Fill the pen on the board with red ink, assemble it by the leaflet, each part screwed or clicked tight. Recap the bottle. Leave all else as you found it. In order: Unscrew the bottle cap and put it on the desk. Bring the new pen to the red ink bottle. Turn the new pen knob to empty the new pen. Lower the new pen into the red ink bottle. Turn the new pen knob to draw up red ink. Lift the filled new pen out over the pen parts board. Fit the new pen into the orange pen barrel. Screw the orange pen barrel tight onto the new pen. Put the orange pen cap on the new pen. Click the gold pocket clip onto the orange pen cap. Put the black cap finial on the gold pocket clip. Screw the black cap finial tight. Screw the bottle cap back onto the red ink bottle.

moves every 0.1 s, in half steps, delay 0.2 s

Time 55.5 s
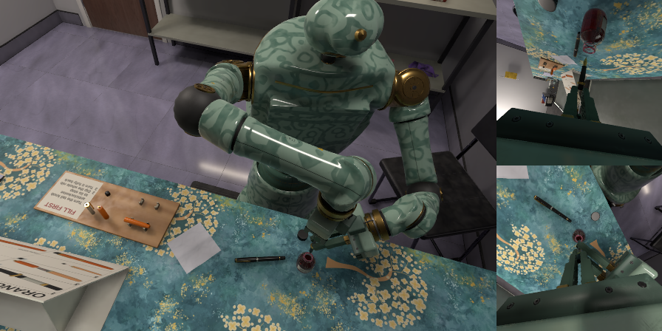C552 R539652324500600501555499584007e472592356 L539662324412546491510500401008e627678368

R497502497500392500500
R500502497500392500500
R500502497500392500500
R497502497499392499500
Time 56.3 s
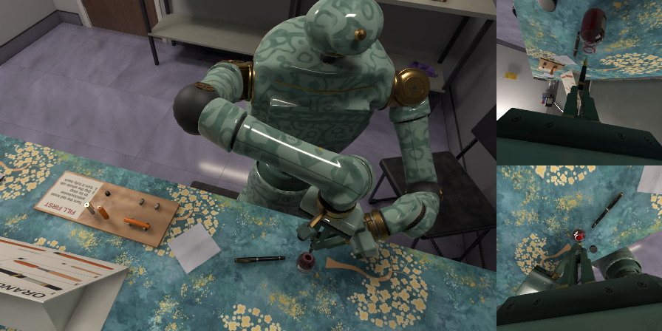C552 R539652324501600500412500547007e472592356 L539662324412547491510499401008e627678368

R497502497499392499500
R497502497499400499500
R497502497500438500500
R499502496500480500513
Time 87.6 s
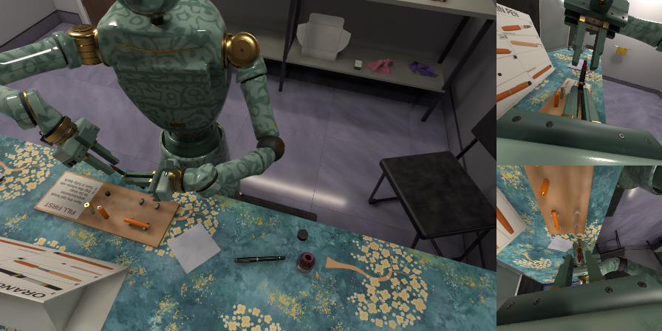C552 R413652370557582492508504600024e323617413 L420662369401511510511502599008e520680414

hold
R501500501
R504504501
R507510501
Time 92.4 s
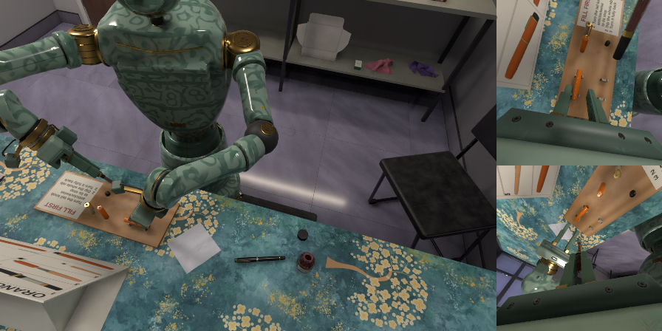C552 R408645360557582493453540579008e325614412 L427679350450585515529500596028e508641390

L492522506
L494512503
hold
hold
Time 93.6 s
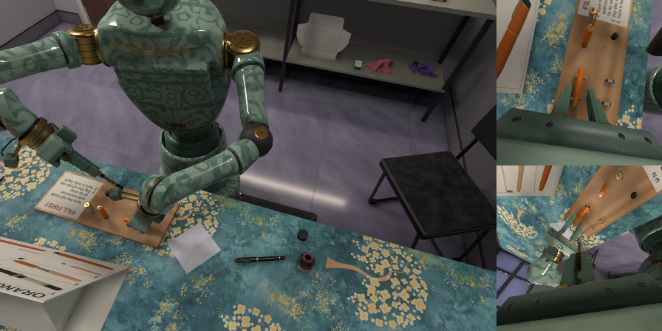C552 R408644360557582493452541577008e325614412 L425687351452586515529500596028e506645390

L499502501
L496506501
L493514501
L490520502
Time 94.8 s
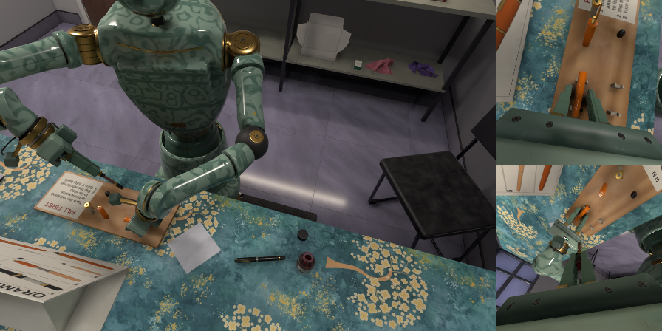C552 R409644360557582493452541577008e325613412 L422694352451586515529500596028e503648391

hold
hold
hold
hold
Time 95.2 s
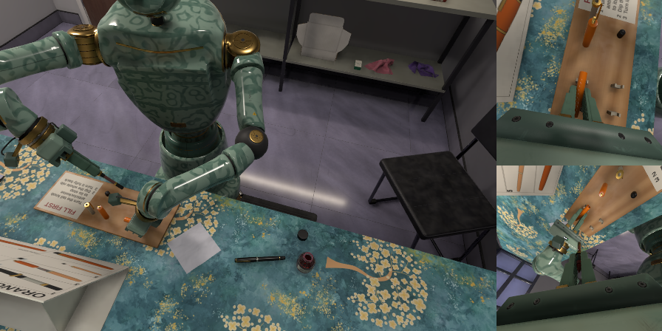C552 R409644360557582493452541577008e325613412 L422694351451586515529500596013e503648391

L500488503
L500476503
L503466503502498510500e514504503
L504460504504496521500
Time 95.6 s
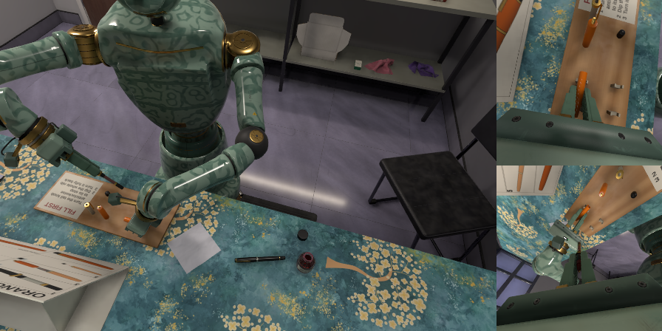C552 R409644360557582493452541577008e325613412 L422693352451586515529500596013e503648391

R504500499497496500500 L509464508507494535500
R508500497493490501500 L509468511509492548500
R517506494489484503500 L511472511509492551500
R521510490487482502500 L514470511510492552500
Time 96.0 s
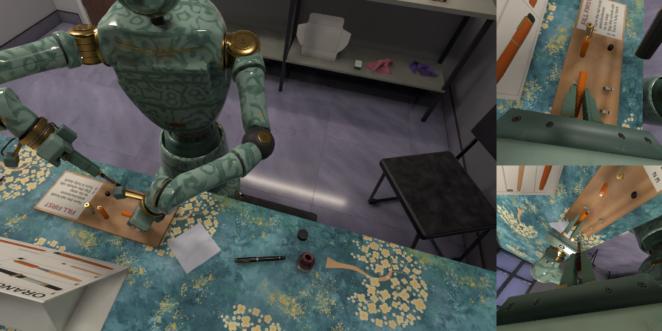C552 R409644360558582493451541577008e325614411 L422685352438577515526502596013e509651393

R518512493490486502500 L514470511510490552500
R510510498 L516470510510490552500
L516468510510490552500
R501500501499500499500 L516470510510490549500
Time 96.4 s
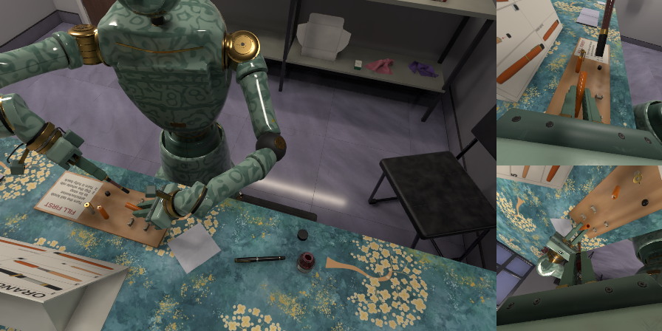C552 R413646358557582493442546567008e328614409 L425679355413547514518504598013e519665401

L513478507507492538500
L507486504503496525500
L503492503502498513500
L501498501501500504500
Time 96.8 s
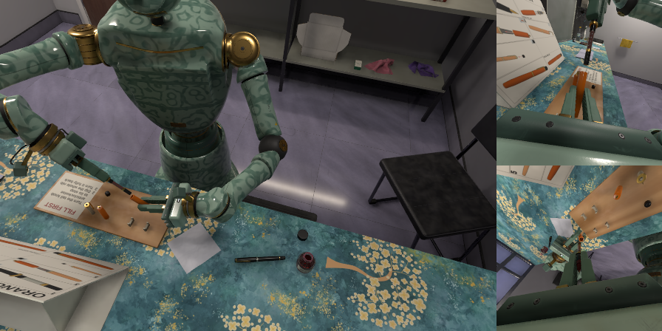C552 R413647358557582493442547566008e328615409 L429673356401514510510503599013e521676411

hold
hold
hold
L500498503
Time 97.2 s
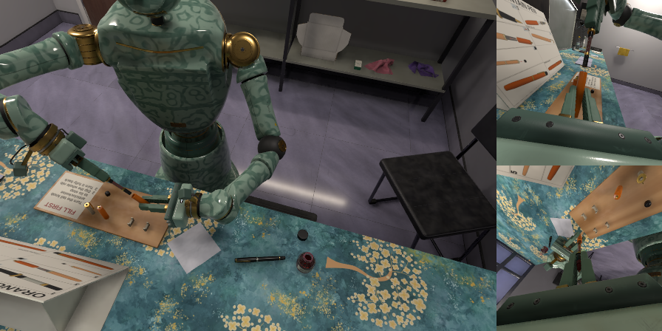C552 R413647358557582493442547566008e328615409 L430672356401508509509502600013e520678413

hold
R501500501
R503504503
R504508501
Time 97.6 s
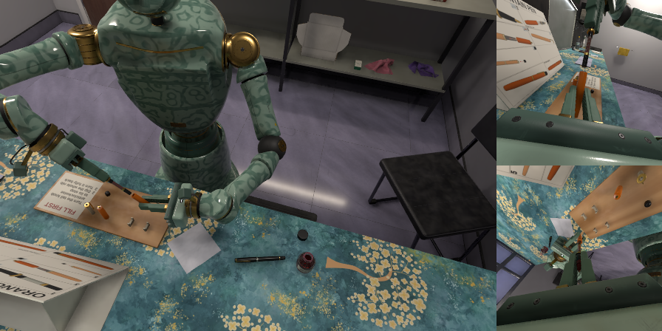C552 R413647358557582493442547566008e328615409 L430672356401508509509502600013e520678413

R506510500
R507510501
R507508501
R506506500
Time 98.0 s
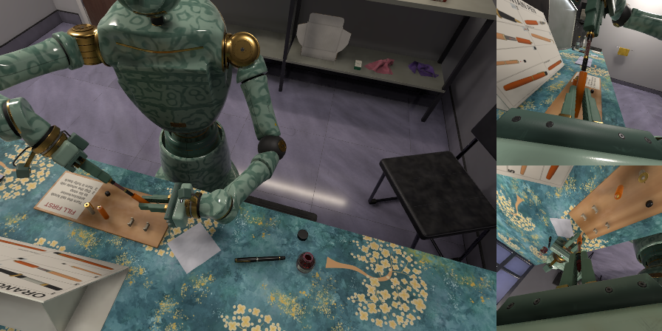C552 R414648358557582493442547566008e329616408 L430672356401509509509502600013e520678413

hold
R501500501
hold
hold
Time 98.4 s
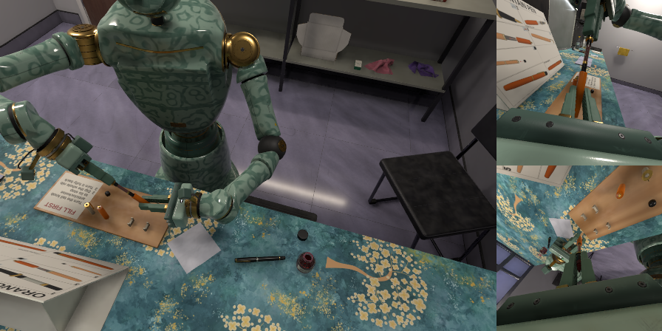C552 R415650358557582493442547566008e329616408 L430672356401508509509502600013e520678413

hold
R504504501
R508512500
R516520498
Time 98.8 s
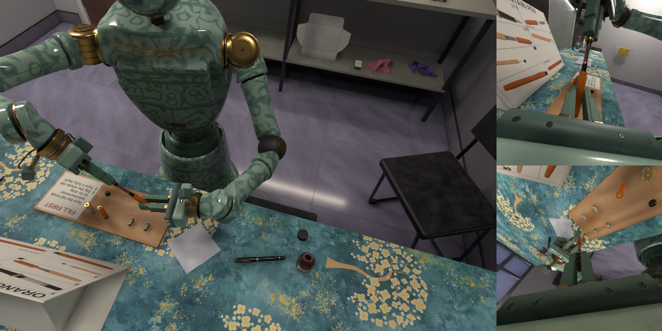C552 R415650358557582493442547566008e329616408 L430672356401508509509502600013e520678413

R520526500
R523528500
R521528498
R516524498
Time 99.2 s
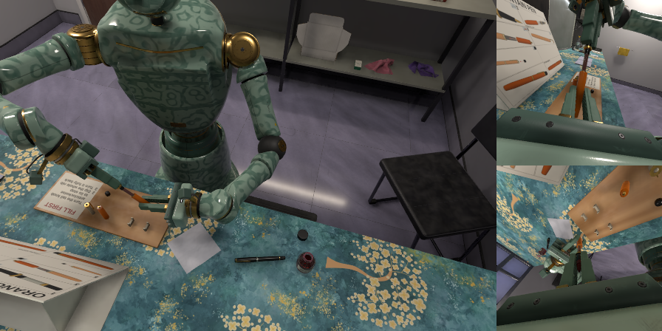C552 R418655358557582493442547566008e331618406 L430672356401509509509502600013e520678413

R511516500496496499500
R507508501482476502500
R504502501468454505500
R501500501460444506500
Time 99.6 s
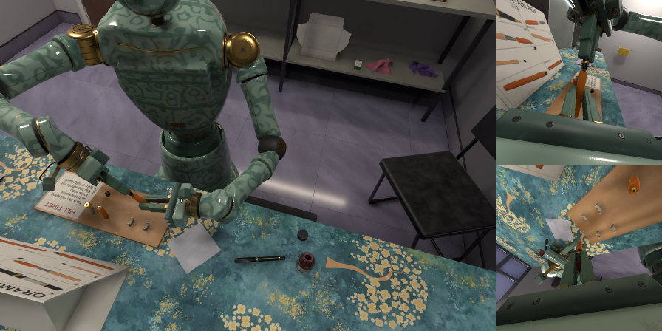C552 R422660357558581492441548565008e333621405 L430672356401508509509502600013e520678413

R501502501459442505500
R500502503459442505500
R501502501459442508500
R501502499459442508500
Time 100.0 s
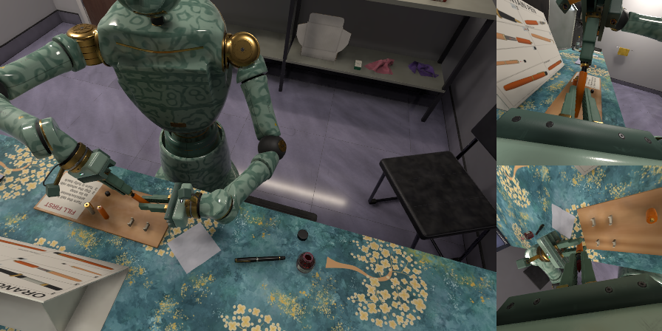C552 R423661357558581492422558522008e333622404 L430672356401509509509502600013e520678413

R501500499463446506500
R504504501477468503500
R507506501492490500500
hold
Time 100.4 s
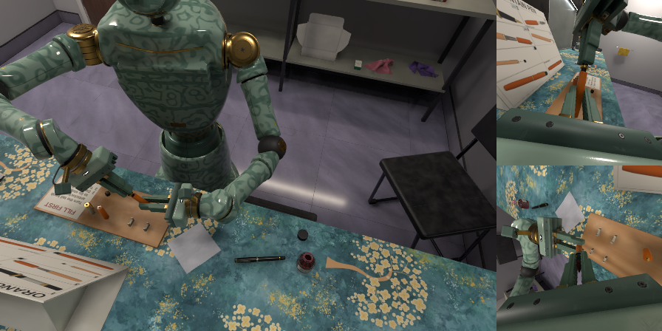C552 R423661357558581493421553469008e334622404 L430672356401509509509502600013e520678413

R501500501500500500500
hold
hold
R501500501525538497500e500494500
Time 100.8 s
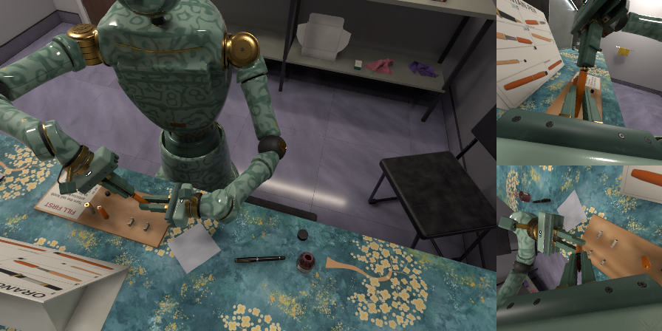C552 R424662357558581492422552464008e334622404 L430672356401509509509502600013e521678413

R501500501552574492500
R501498501562586491500
R500500500562588491500
R501500501562588491500 L499498501
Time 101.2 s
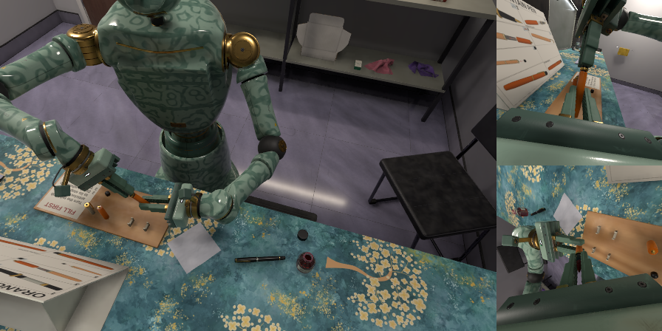C552 R424662357557581492418557497008e334622404 L430672356401508509509502600013e521678413

R501500501561588492500
R501500501561588492500
R501500501562588491500
R501500501562588491500
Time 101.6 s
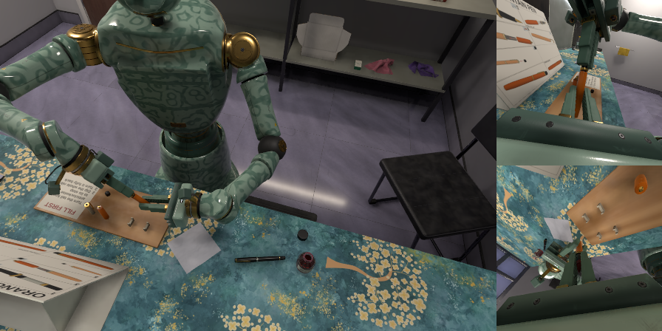C552 R424662357557582493446544571008e334622404 L430672356401509509509502600013e521678413

R501500501562588491500e500496500
R501500501561588492500
R501500501561590492500
R501500501561588492500
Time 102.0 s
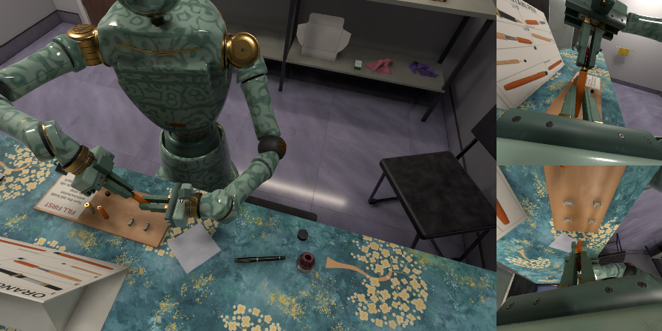C552 R424662357558581493508503600008e334622404 L430672356401509509509502600013e521678413

R501500501562588491500
R501500501562588491500
R501500501561588492500
R501500501561588492500
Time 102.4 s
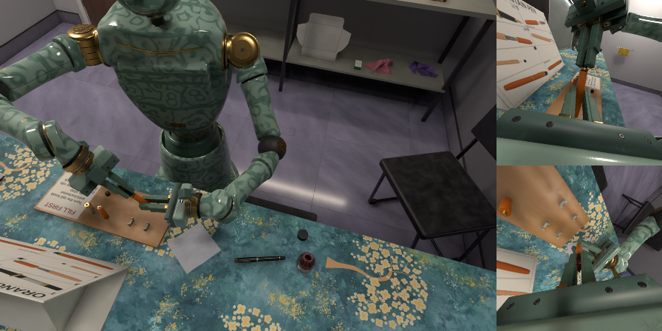C552 R424662357558581493566459563008e334623404 L430672356401508509509502600013e521678413

R501500501562588491500
R501500501562588491500
R501500501562588491500
R501500501561588492500
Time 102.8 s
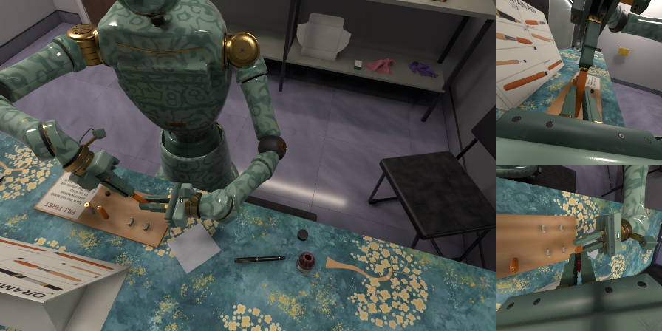C552 R424662357558581493580442486008e334624404 L430672356401509509509502600013e521678413

R501500501561588492500
R501500501562588491500e500500500
R501500501562588491500
R501500501562590491500
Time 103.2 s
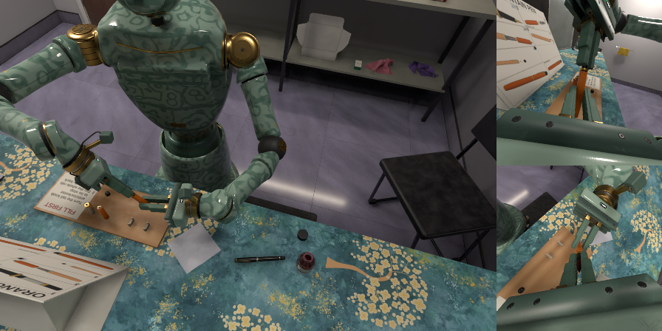C552 R424662357557581492543462418008e334625404 L430672356401509509509502600013e521678413

R501500501562588491500
R501500501562586491500
R501500501558582492500
R501500501537552494500
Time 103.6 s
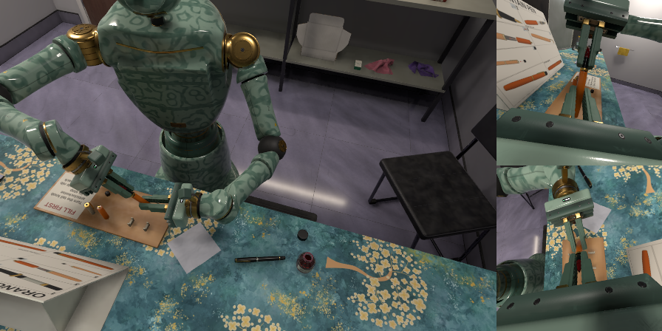C552 R424662357558581492477507403008e334625404 L430672356401509509509502600013e521678413

hold
hold
hold
R501500501497496500512
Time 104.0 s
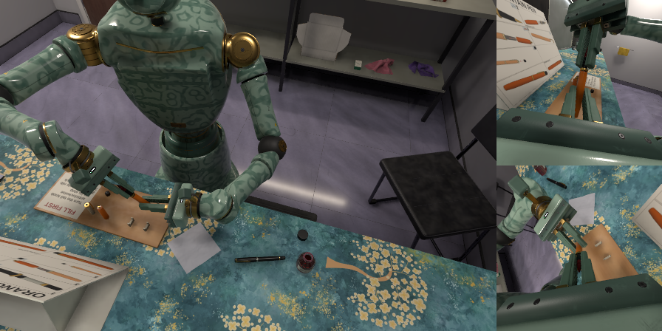C552 R424662357558581493443533425008e334626404 L430672356401509509509502600013e521678413

R503500500490486502500
R503498500470458505500
R500498500449428506500
R499498501439416508500
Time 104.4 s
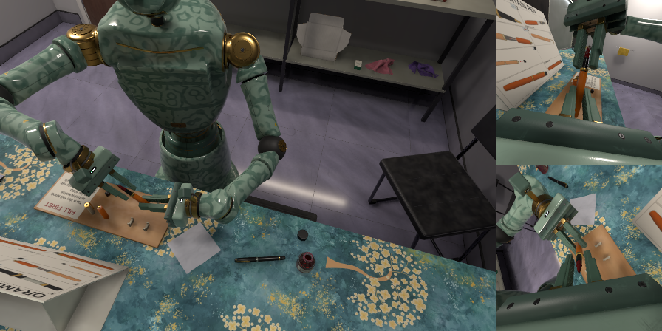C552 R424663357558581493447531421020e335626403 L430672356401508509509502600013e520678413

R499498501438412509500
R500498503438412509500
R500500503438410509500
R499500501438412509500
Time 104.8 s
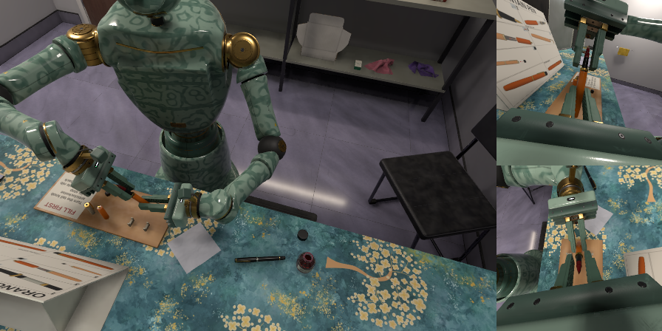C552 R424662357558581493502489401020e335625403 L429672356401508509509502600013e520678413

R500498500438414509500
R501498501436412508500
R501498501439412508500
R499498501438412509500
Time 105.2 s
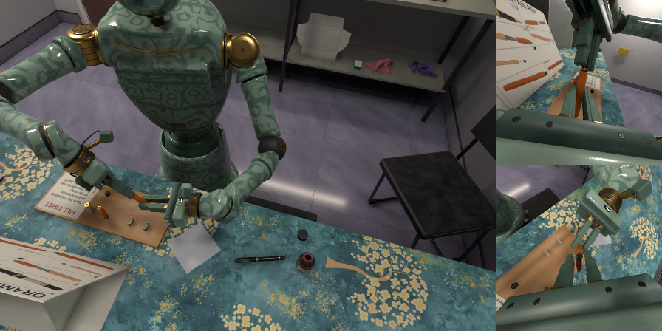C552 R424663357557582493562451439020e335625404 L430672356401508509509502600013e520678413

R499498501438412509500
R500498500438412509500e500490500
R501498501439412508500
R500498503439412508500
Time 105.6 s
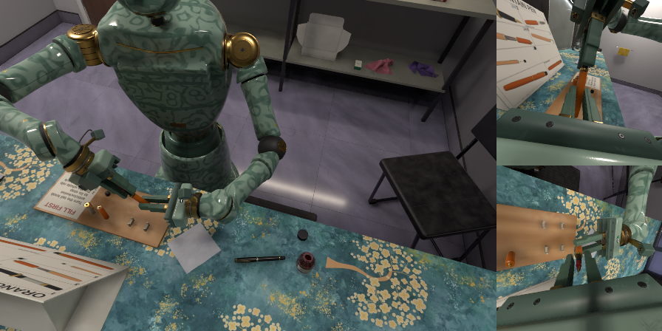C552 R424662357557582493581444517020e334624404 L430672356401508509509502600013e520678413

R499498501436410508500
R499498501436410508500
R500498500438412509500
R500498500438412509500
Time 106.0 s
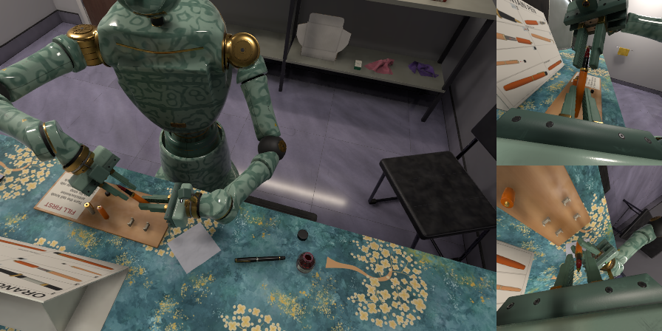C552 R424662357558581493548474584020e334623404 L430672356401509509509502600013e520678413

R499500501438412509500
R499500501439412508500
R501498501439412508500
R501498501438412509500
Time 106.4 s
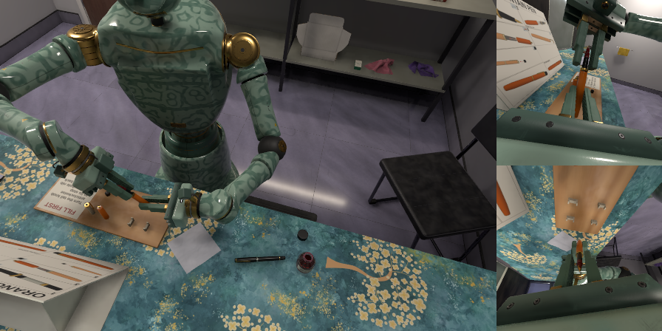C552 R424662357557582492483521596020e334622404 L430672356401508509509502600013e520678413

R500498500438412509500
R499498501439412508500
R500498503439414508500
R501500501438414509500
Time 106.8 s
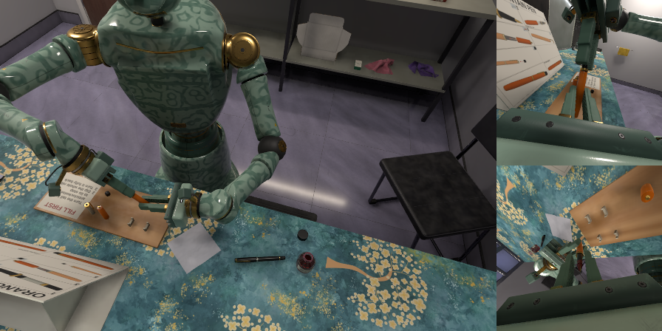C552 R424662357557582493429554546020e334622404 L430672356401508509509502600013e520678413

R500500500442418508487
R500498500468452505500
R500498500497496500500
R500498503527540495500e499492501
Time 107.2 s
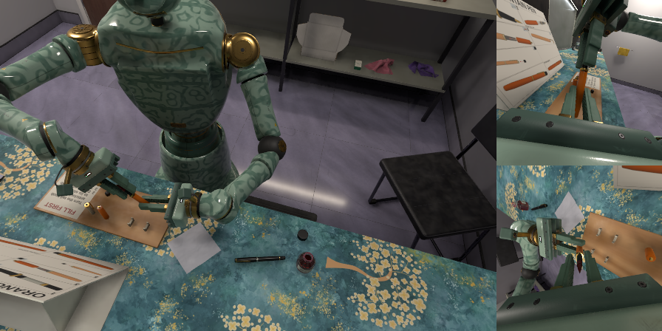C552 R424662357558581492421553469018e334622404 L430672356401508509509502600013e520678413

R500498503551572494500
R500498503561586492497
R500498500562588491504
R499498501562588491500
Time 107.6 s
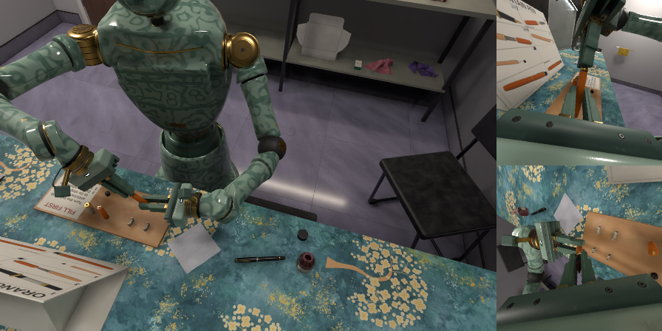C552 R424662357558581493418558497009e334621404 L430672356401508509509502600013e520678413

R500498503562588491500
R501498501562588491500
R501498501562588491500
R501498501562588491500
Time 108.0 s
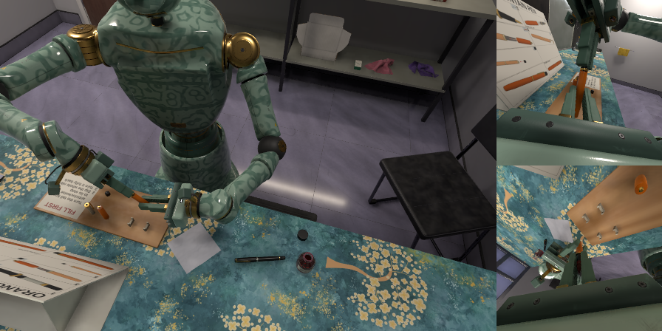C552 R424662357557581493446545572008e334622404 L430672356401508509509502600013e520678413

R501498501562588491500
R501496501561588492500
R501498501559586491500
R501498501561588489500
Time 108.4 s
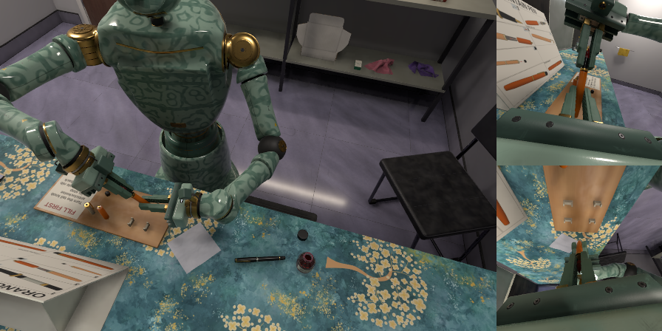C552 R424662357557582493509502600008e335623404 L430672356401508509509502600013e521678413

R501498501562590491500
R501496501562588491500e500496500
R501498501561588489500
R500498500561588489500
